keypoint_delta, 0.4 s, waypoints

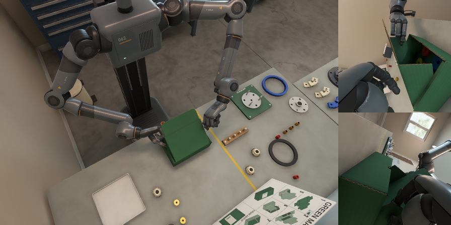R -3 926 320, 72 20 -66, 69 -19 70, 0, tips 16 38 122, 24 52 122, 6 45 63, -14 43 56. L 236 884 396, 17 81 -56, 86 16 49, 20, tips 17 -21 123, 26 -71 125, 6 -44 75, -13 -40 66. Base. Camera 1892, 1 88 47, 100 -2 0

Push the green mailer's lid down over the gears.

R500502500500501499500501499t505509497i499489494m500500500r500500500 L479484442486530571482535559t500500500i500501500m500500500r500500500 B500500500
